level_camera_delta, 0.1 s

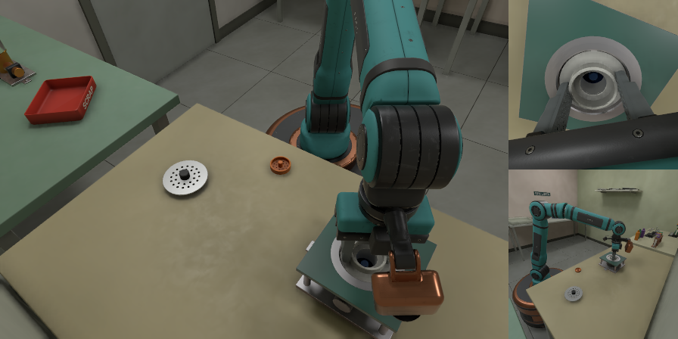R 135 485 257, 0 100 0, 100 0 -8, 52. Camera 559, -5 74 67, 100 7 0

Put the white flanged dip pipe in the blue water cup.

R501517500500500500490
